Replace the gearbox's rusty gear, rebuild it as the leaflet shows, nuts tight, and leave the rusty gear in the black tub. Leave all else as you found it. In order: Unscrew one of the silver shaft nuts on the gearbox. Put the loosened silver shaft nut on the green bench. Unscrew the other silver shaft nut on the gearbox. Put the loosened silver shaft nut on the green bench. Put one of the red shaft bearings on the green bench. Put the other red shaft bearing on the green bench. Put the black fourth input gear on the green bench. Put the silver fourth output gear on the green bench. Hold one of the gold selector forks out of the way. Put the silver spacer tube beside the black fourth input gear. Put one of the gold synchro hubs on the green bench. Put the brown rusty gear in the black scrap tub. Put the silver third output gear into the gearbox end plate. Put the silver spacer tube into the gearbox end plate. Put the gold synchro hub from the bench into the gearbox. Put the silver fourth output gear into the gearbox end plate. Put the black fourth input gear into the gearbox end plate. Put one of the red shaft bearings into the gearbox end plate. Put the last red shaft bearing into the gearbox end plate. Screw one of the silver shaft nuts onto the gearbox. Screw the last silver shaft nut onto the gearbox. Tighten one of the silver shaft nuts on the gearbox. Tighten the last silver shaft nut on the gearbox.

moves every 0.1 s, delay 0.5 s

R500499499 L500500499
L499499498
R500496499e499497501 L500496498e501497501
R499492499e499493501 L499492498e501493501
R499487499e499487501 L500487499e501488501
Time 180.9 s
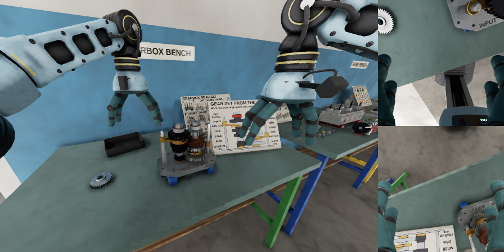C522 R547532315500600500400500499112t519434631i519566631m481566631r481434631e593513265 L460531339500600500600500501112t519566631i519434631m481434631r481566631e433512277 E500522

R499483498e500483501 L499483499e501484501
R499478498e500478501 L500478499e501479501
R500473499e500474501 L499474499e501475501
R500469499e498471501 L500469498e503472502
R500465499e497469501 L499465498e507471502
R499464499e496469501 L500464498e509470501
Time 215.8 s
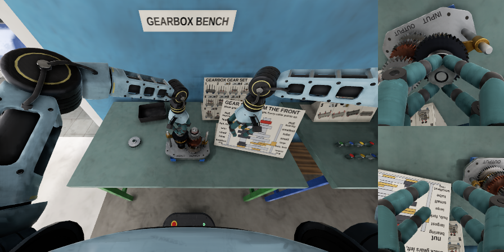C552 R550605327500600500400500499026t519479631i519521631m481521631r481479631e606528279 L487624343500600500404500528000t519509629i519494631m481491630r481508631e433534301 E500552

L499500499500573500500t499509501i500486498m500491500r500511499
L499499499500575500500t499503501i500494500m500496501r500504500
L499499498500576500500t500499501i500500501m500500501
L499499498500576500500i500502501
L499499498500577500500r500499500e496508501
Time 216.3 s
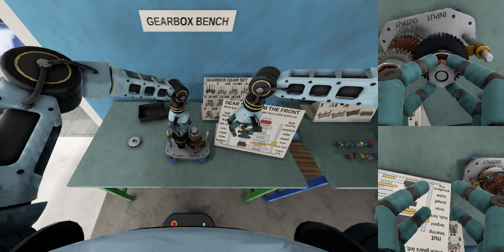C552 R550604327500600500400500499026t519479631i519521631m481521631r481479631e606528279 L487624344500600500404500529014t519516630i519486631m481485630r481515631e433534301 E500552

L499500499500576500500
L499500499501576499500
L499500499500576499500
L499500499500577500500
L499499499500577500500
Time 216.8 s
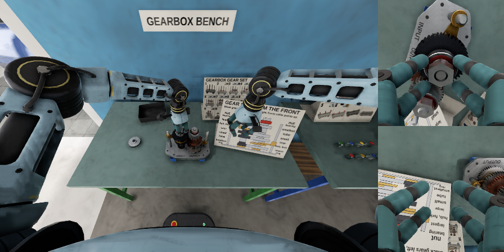C552 R550604327500600500400500499026t519479631i519521631m481521631r481479631e606528279 L487624343500600499472500596027t519521631i519478631m481479631r481522631e430538302 E500552

L500499499501577500500
L499499498500576500500e498505500
L499499499501576500500
L499500499500576500500
L499500499500576500500
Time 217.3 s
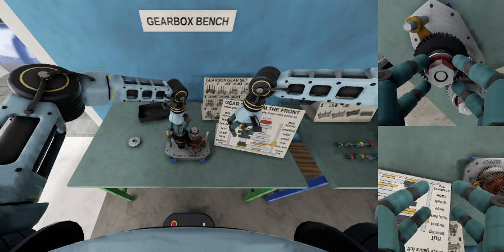C552 R550605327500600500400500499026t519479631i519521631m481521631r481479631e606528279 L487624343500600500566500575027t519521631i519478631m481479631r481522631e429541302 E500552

L499500499500576500500
L499499499500577500500
L499499498500577500500
L499499498500577500500e501504501
L499500498500576500500
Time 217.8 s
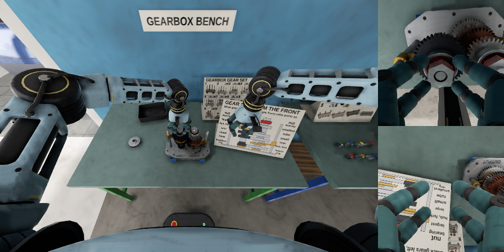C552 R550604327500600500400500499026t519479631i519521631m481521631r481479631e606528279 L487624343500600500599500483027t519521631i519478631m481479631r481522631e428543302 E500552

L500499499500576500500t500495500i500506500m500505500r500495500
L500500499500576500500
L499499499500566500500t500495500m500505500
L499500499500545500500t500494500i500506500m500505500r500496500
L499500499500524500500t500495500i500506500m500505500r500496500
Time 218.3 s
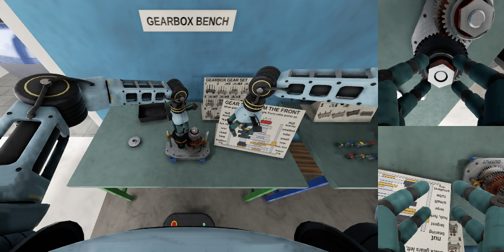C552 R550604327500600500400500499026t519479631i519521631m481521631r481479631e606528279 L487624343500600500538500407027t519521631i519478631m481479631r481522631e427546302 E500552

Lt500495500i500506500m500505500r500495500
Lt500494500i500506500m500505500r500501500
Lt500499500i500506500m500506500
Li500507500m500500499
L499499499500490500500t500496498i500504498m500504498r500496499
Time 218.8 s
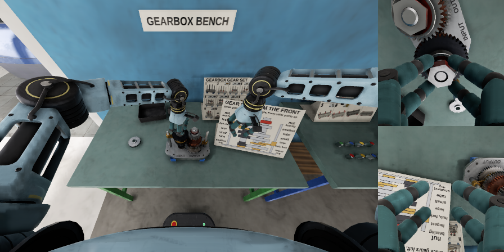C552 R550604327500600500400500499026t519479631i519521631m481521631r481479631e606528279 L487624343500600500455500411013t519514631i519485631m481485631r481517631e426547302 E500552

L499499498500469500500t500490496i500510495m500511495r500487496
L498499498500448500500t500485493i500516490m500519491r500479491e502496500
L499499498500433500500t500485493i500519489m500522489r500479490
L499499498500427499500r500484492
L499498498501425499500i500518490r500486493
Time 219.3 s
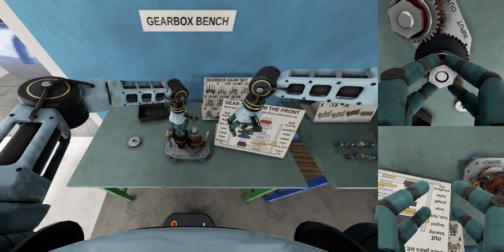C552 R550604327500600500400500499026t519479631i519521631m481521631r481479631e606528279 L487624344500600500451500413004t519512632i519491632m481489632r481517631e426548302 E500552

L499498498501424499500m500519490
L500498498500424500500e504494500
L500498498500424500500
L500498498500424500500
L500498498500424500500
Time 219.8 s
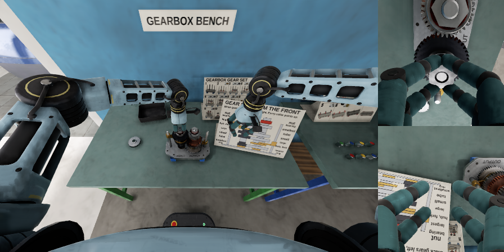C552 R550604327500600500400500499026t519479631i519521631m481521631r481479631e606528279 L487624343500600500510500401000t520507630i519493630m481492630r481510629e427546302 E500552

L500498498500424499500
L500498498500424500500
L500498498500424500500e505492500
L501498499500423500500
L501498499500423500500
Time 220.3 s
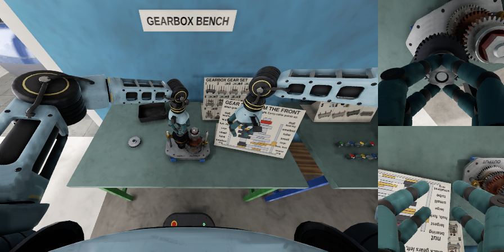C552 R550604327500600500400500499026t519479631i519521631m481521631r481479631e606528279 L487624343500600500593500464000t520507630i519493630m481492630r481510629e427544302 E500552

L501498499501424500500
L500498499501424500500
L500498499500424500500
L500498500500424500500
L500498500500424500500t498489495i501519490m501518490r501486494e508490499
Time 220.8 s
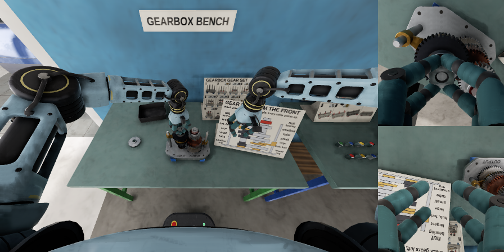C552 R550605327500600500400500499026t519479631i519521631m481521631r481479631e606528279 L487624343500600499580500560000t520507630i519493630m481492630r481510629e428542302 E500552

L500498500500424500500
L500498500500424500500
L499498500500424500500
L499498500500424500500
L499498500500423500500i501518489m501518490r501486493
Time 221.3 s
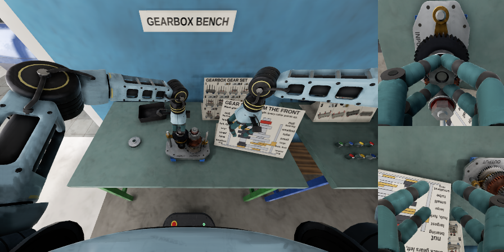C552 R550605327500600500400500499026t519479631i519521631m481521631r481479631e606528279 L487624343500600500492500600000t520507630i519493630m481492630r481510629e429540302 E500552

L499498499500433500500t499494497i501511495m501511495r501492497
L499499499501453500500t500499500i500501500m500501500r500499500
L498499499500483500500t500502500i500498500m500498500r500502500
L498499499500519500500t500504500i500496500m500496500r500504500
L498499499500548500500t499510500i500489500m500491500r500510500
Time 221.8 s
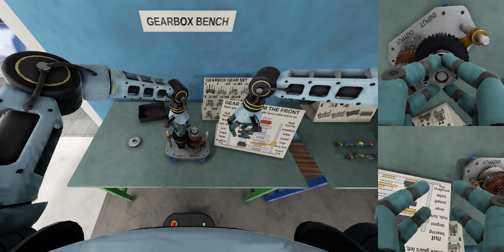C552 R550605327500600500400500499026t519479631i519521631m481521631r481479631e606528279 L488624343500600500417500556000t520507630i519494630m481492630r481510629e432536301 E500552

L499499499500566500500t499514500i500486500m500487500r500514501
L499499499500573500500t498513500i500486499m500487500
L499500499500575500500t499506501i500493500m500489500r500503501
L499500498500576500500t499500500i500498500m500497500e496509501
L499499498501576500500i500502500m500502500r500497500
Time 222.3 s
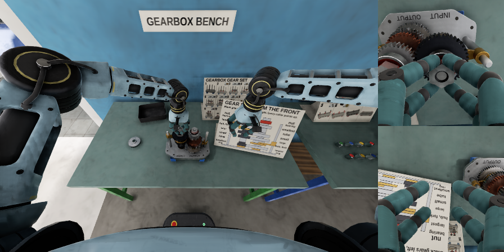C552 R550605327500600500400500499026t519479631i519521631m481521631r481479631e606528279 L487624343500600500400500506002t520509630i519491631m481490631r481512630e433534301 E500552

L499500498501577500500i500502500r500498500
L499499499500577500500
L499499499500576500500
L499499499500576500500
L499500499500576500500
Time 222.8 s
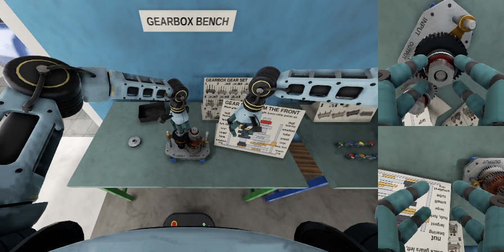C552 R550605327500600500400500499026t519479631i519521631m481521631r481479631e606528279 L487624343500600500453500588029t518522631i519477631m481476631r481522631e431538302 E500552

L500500499501577500500e499506501
L499500499501577500500
L500499498500576500500
L499499499500576500500
L499499499500576500500
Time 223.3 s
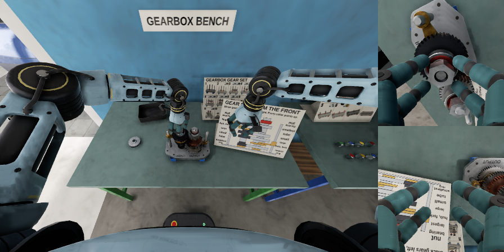C552 R550604327500600500400500499026t519479631i519521631m481521631r481479631e606528279 L487623343500600500541500591026t518521631i519479631m481479631r481521631e429541302 E500552

L499500499500576500500
L499500499500577500500
L499499499500577500500
L499499498500577500500e499504500
L499499498500576500500
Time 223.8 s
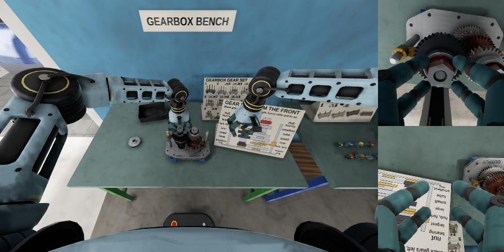C552 R550605327500600500400500499026t519479631i519521631m481521631r481479631e606528279 L487624343500600500600500503026t518521631i519479631m481479631r481521631e428543302 E500552

L499499499500576500500
L499499499500576500500t500496500i500504500m500504500r500495500
L499500499500576500500
L499500499500566500500i500504500m500504500
L499500499500545500500t500496500i500504500m500504500r500495500
